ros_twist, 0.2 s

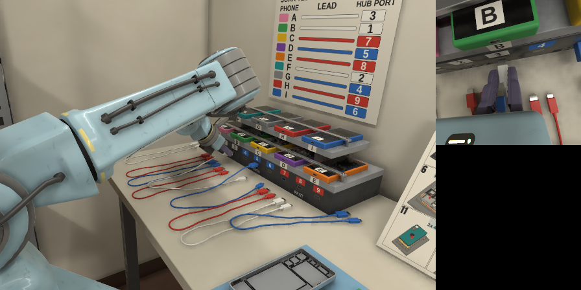R 772 -35 860, 60 -43 -67, -58 -81 0, 15. Base. Camera -95 -330 1213, 88 33 -34, 37 -93 3

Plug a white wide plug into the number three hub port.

twist: {linear: {x: 0.022, y: -0.013, z: -0.003}, angular: {x: 0.00, y: 0.00, z: 0.00}}
gripper: {position: 0.009}
cmd_vel: {linear: {x: 0.000, y: 0.000}, angular: {z: 0.00}}
